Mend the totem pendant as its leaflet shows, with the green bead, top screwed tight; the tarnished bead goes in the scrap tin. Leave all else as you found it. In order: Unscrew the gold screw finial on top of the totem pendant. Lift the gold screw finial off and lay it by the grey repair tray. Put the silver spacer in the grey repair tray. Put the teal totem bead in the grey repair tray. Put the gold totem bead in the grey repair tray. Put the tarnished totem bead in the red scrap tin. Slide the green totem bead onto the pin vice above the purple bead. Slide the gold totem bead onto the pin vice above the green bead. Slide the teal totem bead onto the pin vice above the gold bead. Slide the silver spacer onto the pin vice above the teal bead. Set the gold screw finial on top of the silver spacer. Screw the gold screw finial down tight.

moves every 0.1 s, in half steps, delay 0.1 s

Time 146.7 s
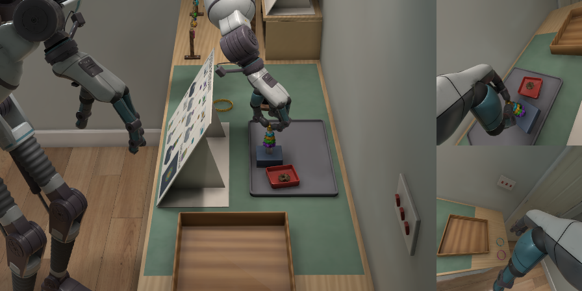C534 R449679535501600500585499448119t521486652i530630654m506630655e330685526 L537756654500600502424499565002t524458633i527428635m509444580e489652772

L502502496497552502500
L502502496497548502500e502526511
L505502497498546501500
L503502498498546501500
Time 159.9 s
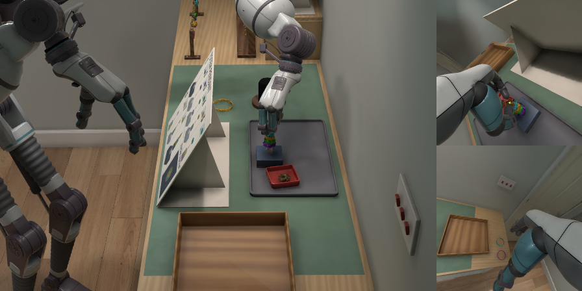C534 R449678535501600500585499448119t521486652i530630654m506630655e330685526 L538756653500600503527498596008t524462634i526422636m509445592e492673768

L499498503494424499500
L501498502496432498500e484442534
L499500503496440498500
L498498501496446498500
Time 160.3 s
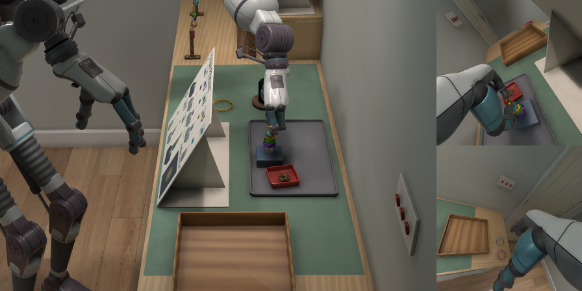C534 R449678535501600500585499448119t521486652i530630654m506630655e330685526 L538756653499600501483499599008t524462634i526422636m509445592e490666775

L497502502499450498500
L498498501499452498500e496472500
L498498501502452499500e499510510
Re500502500 L499502503502446499500e500544519
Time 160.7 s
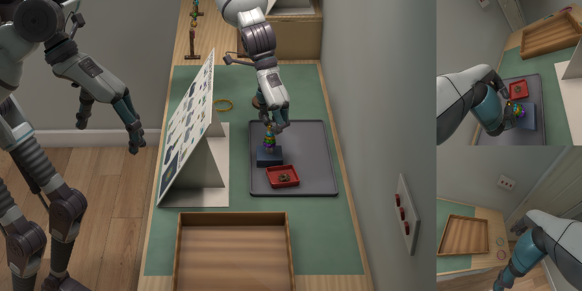C534 R449679535501600500585499448119t521486652i530630654m506630655e330686526 L537756653499600500446499584008t524462634i526422636m509445592e489658776

L502500503501438497500e501548513
Re500500500 L502498503501428497500
L499498503501418497500
L496502500502406499500e518510448
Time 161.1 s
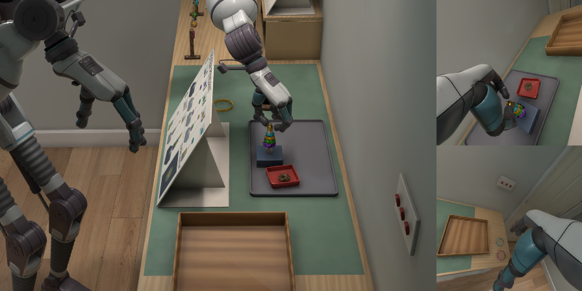C534 R449679535500600500585500448119t521486652i530630654m506630655e330686526 L537757655498600500412499548008t524462634i526422636m509445592e490666775

L496494498501396497500
L496498500503388498500e526498400
L494504502504382500500
L497500499504378500500e521508374
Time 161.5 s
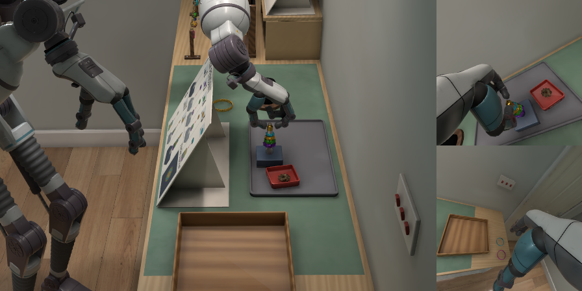C534 R449679535501600500585499448119t521486652i530630654m506630655e331686526 L537756655499600498404499473008t524462634i526422636m509445592e494667759

L496498498504376500500
L495500496506376501500e509524375
L492504495507378503500e502498377
L494500494507396503500e494462392
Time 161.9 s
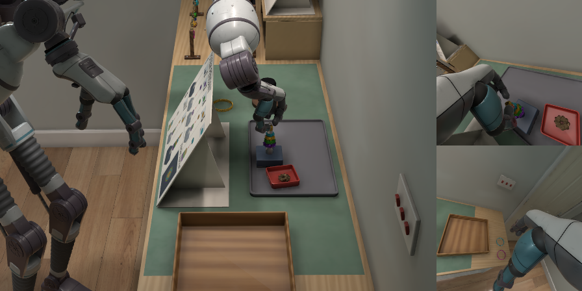C534 R449679535501600500585499448119t521486652i530630654m506630655e331685526 L536756654500600498450498413008t524462634i526422636m509445592e497670742

L495496496506422501500e493460419
L496496498504454502500
hold
L501500502
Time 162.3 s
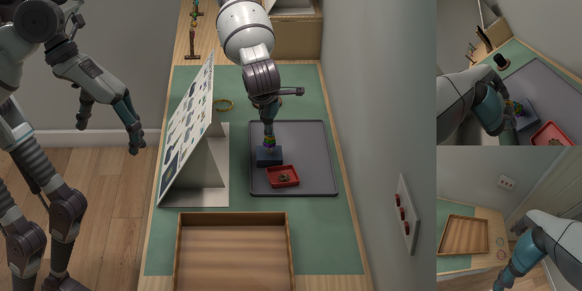C534 R449679535501600500585499448119t521486652i530630654m506630655e330685526 L535756654500600500496500400008t524462634i526422636m509445592e496665725

L501500502500500500500
hold
hold
L501500497500502500500t500499500i500501500
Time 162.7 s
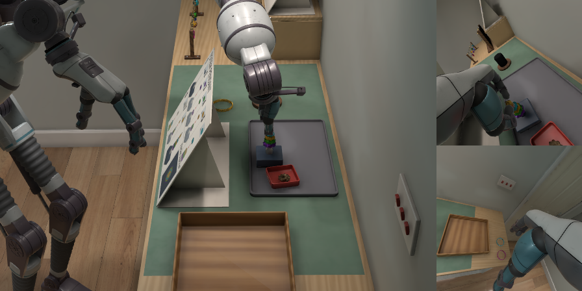C534 R449679535501600500585499448119t521486652i530630654m506630655e330685526 L535756654500600500496500400008t524462634i526422636m509445592e496665725

L501500497500504500500t500495500i500505500
L500500500
L500500500500504500500t500496500i501505500
L500500500500504500500t500501500i500500499
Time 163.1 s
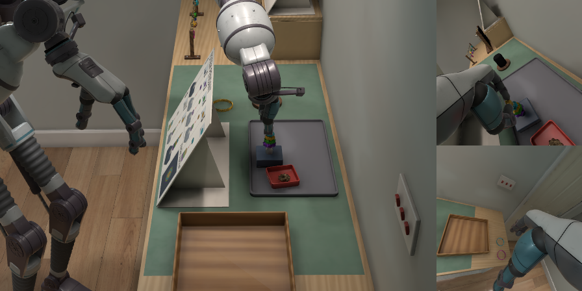C534 R449678535501600500585499448119t521486652i530630654m506630655e330685526 L535756654500600500494500400002t524458634i527426636m509445592e496665725

L500500500500504500500t500499498i500502498
L500500500500504500500t500498498i500504498m500501497
L500500500500508500500m500501496e499492503
L501500502500526500500e499484510
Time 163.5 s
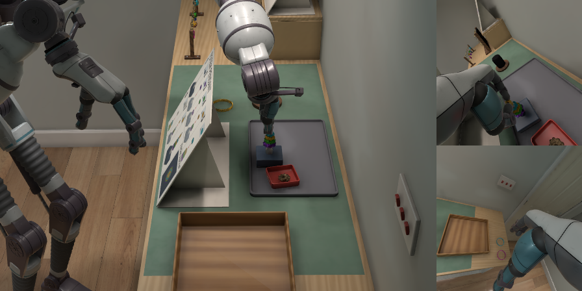C534 R449679535501600500585499448119t521486652i530630654m506630655e330685526 L535756654500600500490500400001t524458633i527427635m509446590e496664726

L501500502500552500500t501497499i501504499m500500496
L502500503500582500500m500500496e499468550
L502502503500606500500t501495498i501505498m500500496
L504502502500620500500i501506498m500500496e495468596
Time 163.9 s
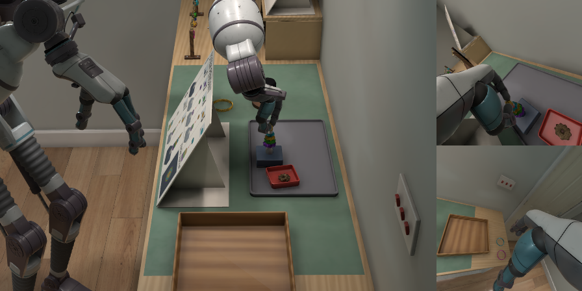C534 R449679535501600500585499448119t521486652i530630654m506630655e330685526 L536756654500600500450500414001t524458633i527427635m509446586e496660731

L506502501498622501500t501494498m500500496e491470608
L504502500498622501500
L504502500497622499500i501506497m500499497e483496621
L505502497497616499500
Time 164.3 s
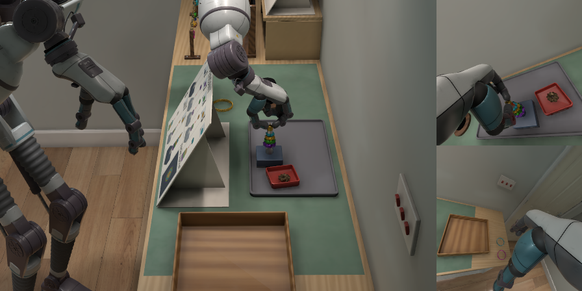C534 R449678535501600500585499448119t521486652i530630654m506630655e330686526 L537756654500600502400500493001t524458633i527428635m509446581e493654757

L505502497497610502500e478500598
L505502497497598502500
Re500502500 L502502496497586502500e485494550
L502504496497574502500e489482524
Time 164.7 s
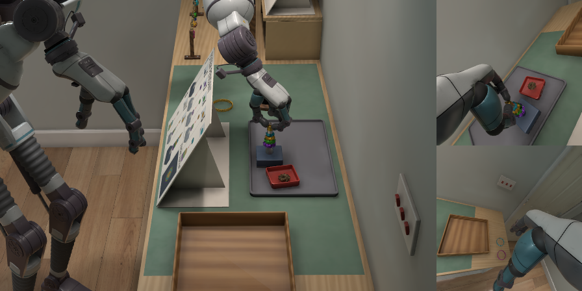C534 R449678535501600500585499448119t521486652i530630654m506630655e330686526 L537756654500600502420499560001t524458633i527428635m509445580e489654772

L502502496497562502500
L502502496497552502500
L502502496498548501500e500522514
L502502496498548501500
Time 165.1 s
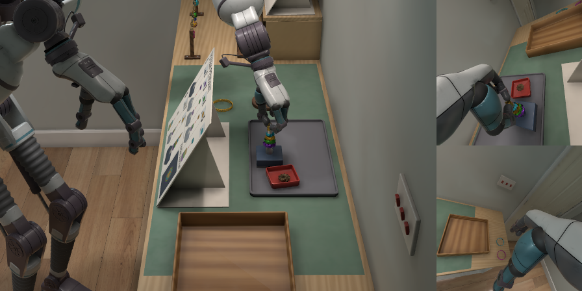C534 R449678535501600500585499448119t521486652i530630654m506630655e330686526 L537756654500600501450499587002t524458633i527428635m509445580e488653774

L502502496498548501500
L501502494498548501500
L502502496499552503500
L502502496499558503500
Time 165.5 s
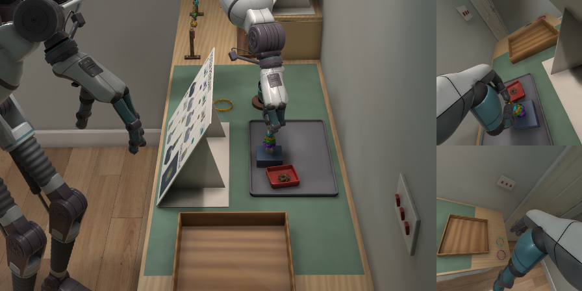C534 R449678535501600500585499448119t521486652i530630654m506630655e331686526 L538756653501600501484499599002t524459633i527428635m509445580e490663775

L501502494499566503500
L500502496501576502500e517550453
L500502496501586502500
L498502494501598502500e525534405
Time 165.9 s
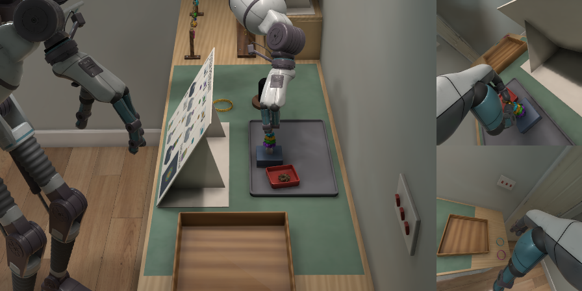C534 R449678535501600500585499448119t521486652i530630654m506630655e331686526 L537755653501600500528499596002t525458634i527428635m509445580e492672771

L498502494502610503500
L497502495502620503500e521522363
L495504496504622502500
L496502498506622501500e505502361
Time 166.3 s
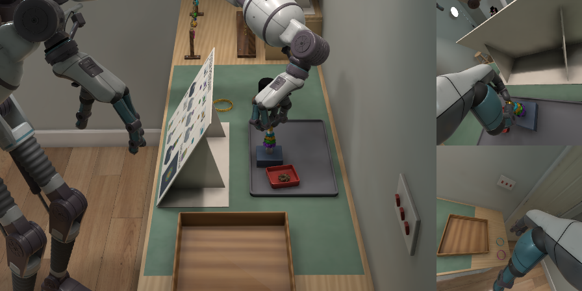C534 R449679535501600500585499448119t521486652i530630654m506630655e331686526 L536756652501600498592500538001t525458633i527428635m509445580e497679745

L496502498506622501500
L496502500506624501500e495486389
L496502500506624498500
L497502502506610498500e495476444
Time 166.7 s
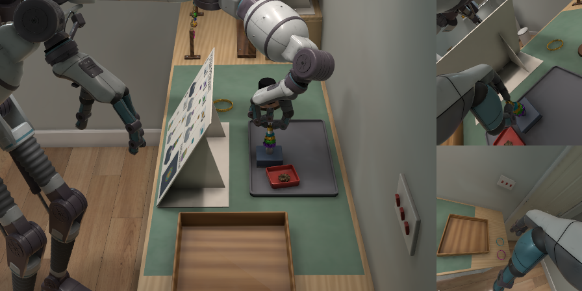C534 R449678535501600500585499448119t521486652i530630654m506630655e331686526 L536756652500600498593499464001t525458633i527428635m509445580e497678728

L498502501506586498500
L498502501504556500500
L500502500504526500500
hold
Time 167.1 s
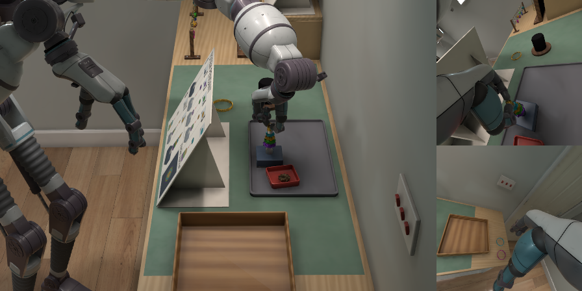C534 R449678535501600500585499448119t521486652i530630654m506630655e331686526 L535756653499600499561499421001t525458633i527428635m509445580e496674722

hold
L500500500500500500500
hold
hold
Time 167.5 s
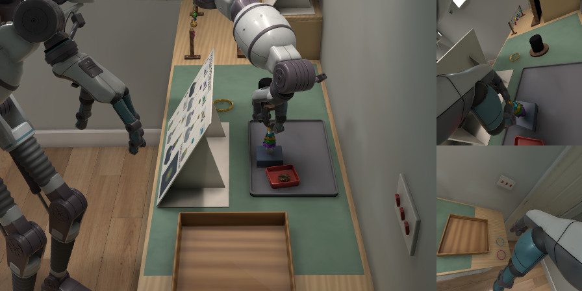C534 R449678535501600500585499448119t521486652i530630654m506630655e331686526 L535756653500600499560500420001t525458633i527428635m509445580e496674721

hold
L500502500500498500500i501505498m500499499
L500502500502496499500t500498499i500502499
L500502500502494499500t500501500i500499500m500501500
L499502498500492500500m500501501
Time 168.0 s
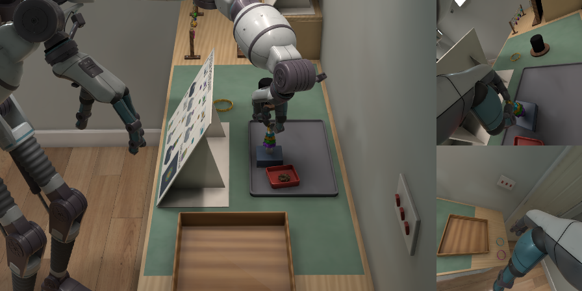C534 R449678535501600500585499448119t521486652i530630654m506630655e330686526 L535756653500600500562500421002t525458633i527428635m509444579e496674721

L501502497500474500500t500501500
L502500499500448500500t500502500i500498500
L503500498500416500500t500503500i499497500e501518521
L503502498498392501500t500503500i499496500
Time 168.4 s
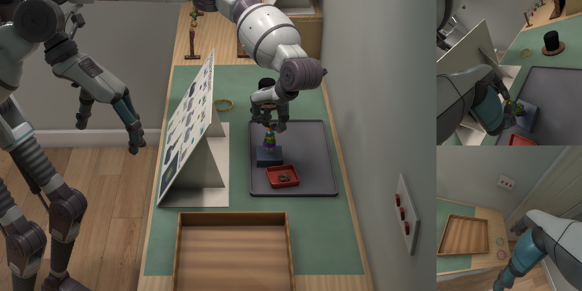C534 R449679535501600500585499448119t521486652i530630654m506630655e330686526 L535756652501600501585500447005t525460633i527425635m509445580e496677723

L505500497498380501500m500501506e506516568
L506500501498376501500m500500507
L506498501497376499500t499500500m500500508e502502618
L505500504496376500500t500499500m500500507
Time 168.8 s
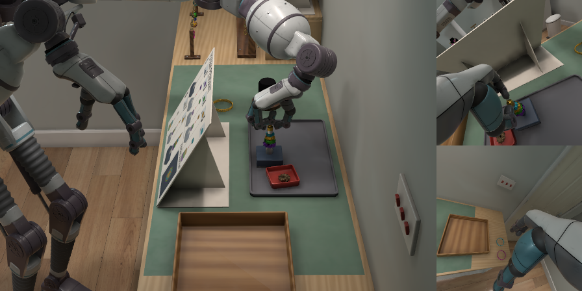C534 R449679535501600500585499448119t521486652i530630654m506630655e331686526 L536756652501600502598499519008t524462633i526422635m509446586e497679733

L504496502494378499500t500499500m499500506e487488642
L502498503496382500500
L502496503494392499500e477472620
L500500504494402499500m500500501
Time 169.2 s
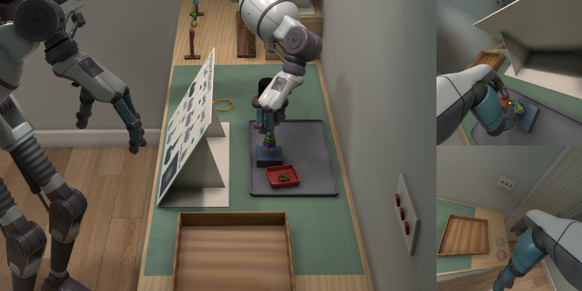C534 R449678535501600500585499448119t521486652i530630654m506630655e330685526 L538756652500600503543497590007t524461633i526422635m508446592e494676764

L499498503494414499500e478458576
L498498501494426499500
L498498501496434498500
L499502503496440498500e488448522
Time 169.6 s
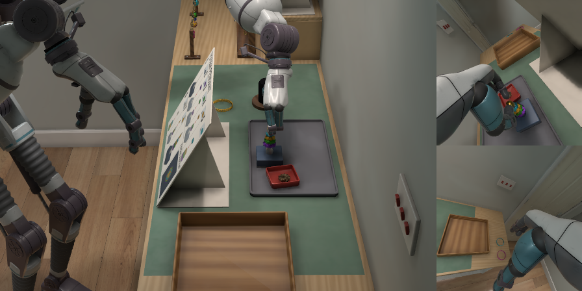C534 R449678535501600500585499448119t521486652i530630654m506630655e330685526 L538756653499600501494499600007t524461633i526422635m508446593e491669774

L498498501498446497500
L498498501499450498500
L498500501499452498500e497482507
Re500504500 L499502503502448499500e498522516
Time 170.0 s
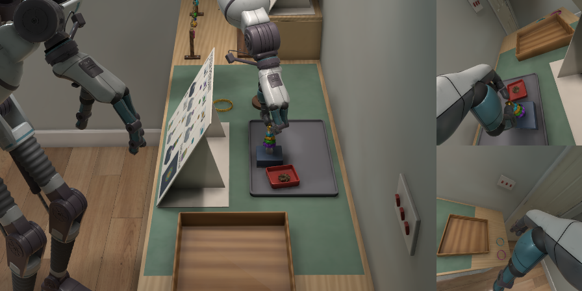C534 R449678535501600500585499448119t521486652i530630654m506630655e331686526 L538756653499600500453500588007t524461633i526422635m508446593e489658776

L499502503502442499500e501550516
Re498496501 L501496502501432497500e505556511
L499502506501420497500
L499496503501408497500
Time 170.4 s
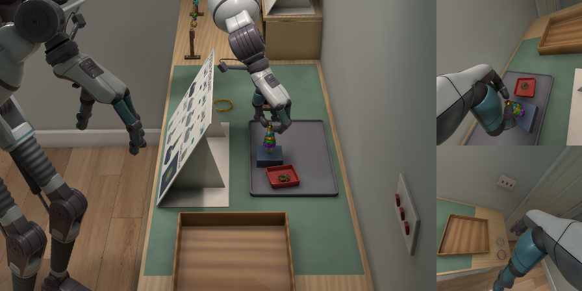C534 R449678535501600500585499448119t521486652i530630654m506630655e331685526 L538756654498600500418499557007t524461633i526422635m508446593e489668778

L496500500501400497500
L497500499503392498500
L497500499503384498500e528508392
L494500499504380500500e525496369
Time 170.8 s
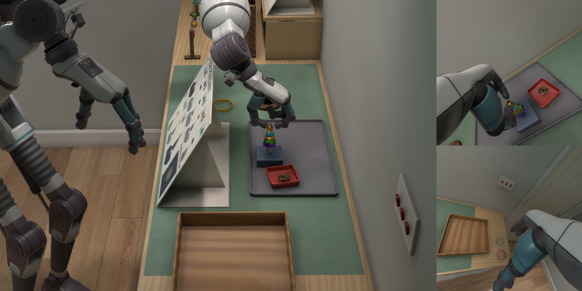C534 R449678535501600500585499448119t521486652i530630654m506630655e331686526 L537756655499600498400499496007t524461633i526422635m508446593e492671769

L493500497504378500500e519498368
L493498497507376500500
L492504498507376503500e507512379
L495502496507384503500e499470381
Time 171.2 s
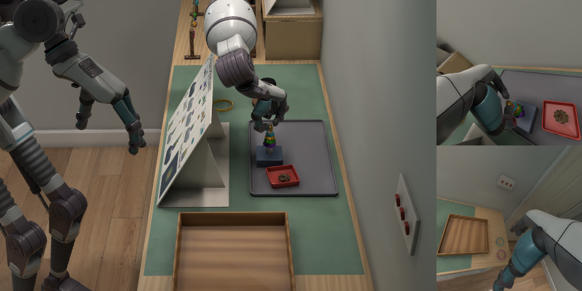C534 R449679535501600500585499448119t521486652i530630654m506630655e331686526 L536756654500600498448498414007t524461633i526422635m508446593e497673740

L497498495506406501500e493440397
L497494495504434502500e493460431
L497494499503466501500
hold
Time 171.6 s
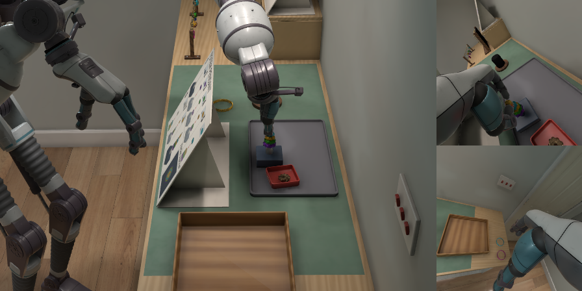C534 R449679535501600500585499448119t521486652i530630654m506630655e331686526 L535756653500600499495499400007t524461633i526422635m508446593e496665727

L501500502501500502500
hold
hold
L499500498500502500500t500498500i500502500
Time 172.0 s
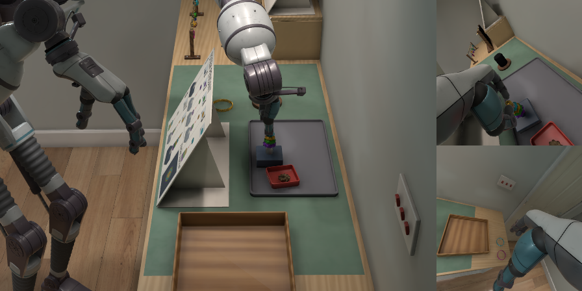C534 R449678535501600500585499448119t521486652i530630654m506630655e331686526 L535756654500600500496500400007t524461633i526422635m508446593e496666726

L501500497t500495500i501505500
L502500499500504500500
L500500500500504500500t500496500i501505500
L500500500500504500500t500501500i500501500
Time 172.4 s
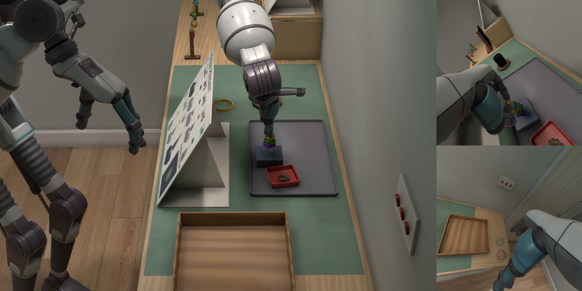C534 R449678535501600500585499448119t521486652i530630654m506630655e331686526 L535756654500600500494500400001t524457634i527426636m508446593e496666726

L500500500500504500500t500499498i500502498m500500499
L500502500500504500500t500498498i500503498m500500496
L500500500500508500500t500497498
L500500500500526500500t500497499i500503499m500500496e499484513
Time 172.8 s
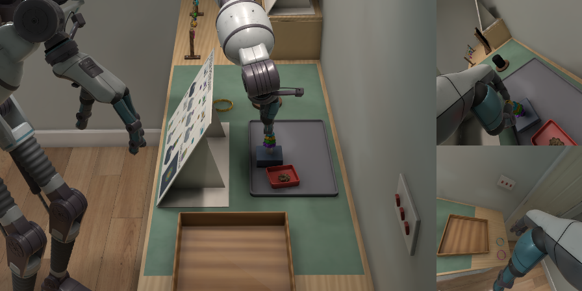C534 R449679535501600500585499448119t521486652i530630654m506630655e331686526 L535756654500600500490500400001t524458633i527427635m508446590e496665726

L501500502500552500500t500496499i500504499m500500496
L502500503500582500500i501505499m500500496e499468550
L502502503500606500500t501495498i501505498m500500496
L504502502500620500500t501494498i501506498m500500496e495464599
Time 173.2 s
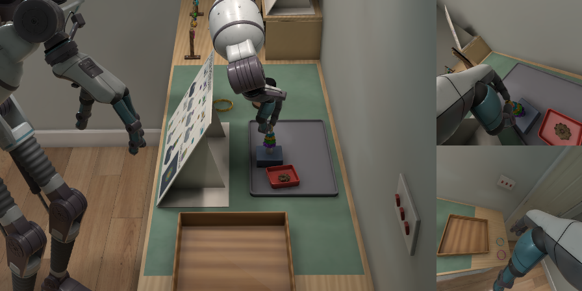C534 R449679535501600500585499448119t521486652i530630654m506630655e331686526 L536756654500600501441500419001t524457633i527427635m508446585e496660735

L506502501498622501500i501506497m500500496e491468611
L506502501498622501500m500500496
L504502500497622499500e483494625
L506502498497616499500t502493497m500499498
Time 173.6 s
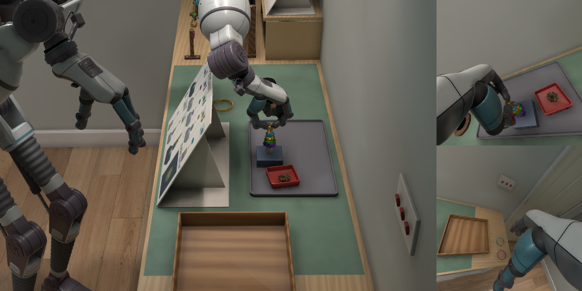C534 R449678535501600500585499448119t521486652i530630654m506630655e331686526 L537756654500600502400500493001t523458633i527427635m508446580e493655757

L505502497496610500500e479504597
L505502497497598502500
Re497498499 L504502495497586502500e484492549
Re502500499 L502502496497574502500e489480524
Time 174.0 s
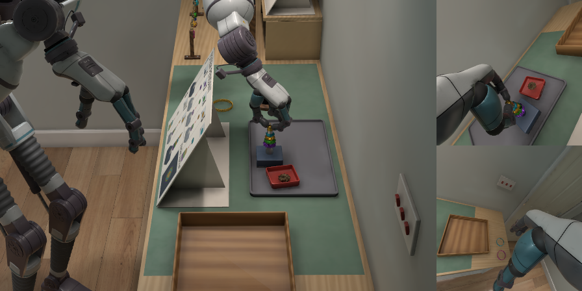C534 R449678535501600500585499448119t521486652i530630654m506630655e330685526 L537756654500600502420499560002t524458633i527427635m508445579e489655772

L502502496497562502500
L502502496497554502500
L502502496497548502500e501528513
Re500498500 L503502493498546501500e503556519
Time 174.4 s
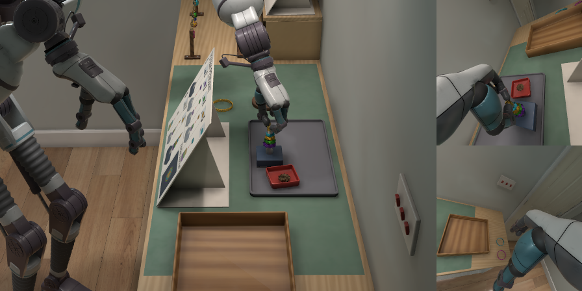C534 R449678535501600500585499448119t521486652i530630654m506630655e330685526 L537756654500600501451499587002t524458633i527428635m508445579e489654774

L504502495498548501500e504580524
L502502496498552501500e505596518
L502502496499556503500e504590507
L502502496499564503500e509584485
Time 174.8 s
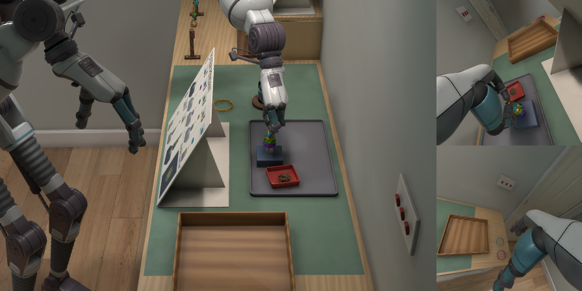C534 R449678535501600500585499448119t521486652i530630654m506630655e330685526 L538756653501600500480500598002t524458633i527428635m508445579e489666778

L501502494499572503500
L500502496501582502500
L498502494501590502500
L498502494501600502500e525526395
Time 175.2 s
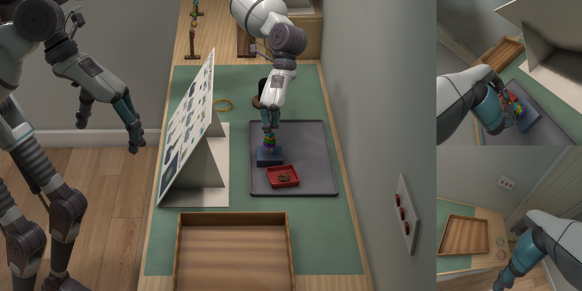C534 R449678535501600500585499448119t521486652i530630654m506630655e330685526 L537756653501600500541499591002t525458634i527428635m508445579e492682768

L498502494502608503500
L497502495504614502500e519508364
L495502496504616502500e514494360
L495502496506620501500e506484363
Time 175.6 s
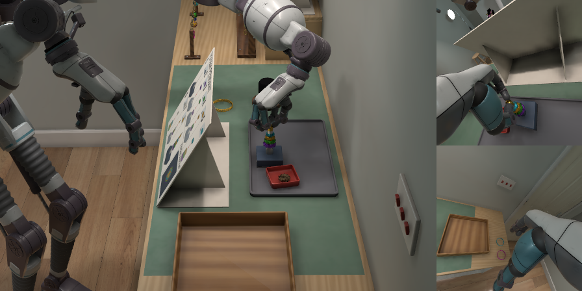C534 R449678535501600500585499448119t521486652i530630654m506630655e330685526 L537756652501600498589500545001t525458633i527428635m508445579e496684751

L494502499506622501500
L496502500506622501500e495484396
L496502500504622500500
L497500502506608498500e495470451
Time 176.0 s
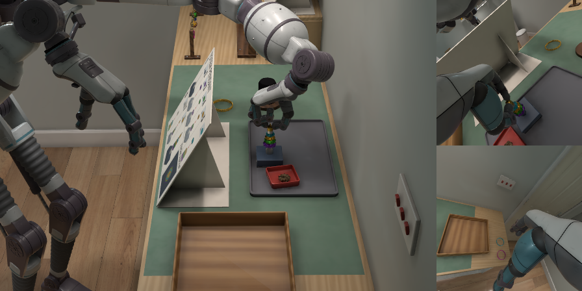C534 R449678535501600500585499448119t521486652i530630654m506630655e330685526 L536756652500600498592500462001t525457633i527427635m508445579e496682728

L497500502506584498500e497460469
L498500501504552500500e497458481
hold
hold
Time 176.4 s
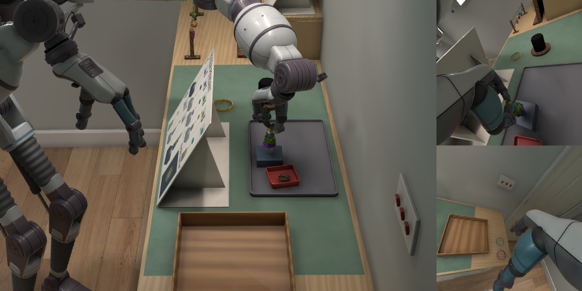C534 R449679535501600500585499448119t521486652i530630654m506630655e330685526 L535756653500600499561500420001t525457633i527427635m508445579e496674721

Lt500494497i501506498
Lt500497499i501503499
L500502500502498499500t501500500i500500499
L500502500500496500500t500501500i500499500
L500502500500492500500
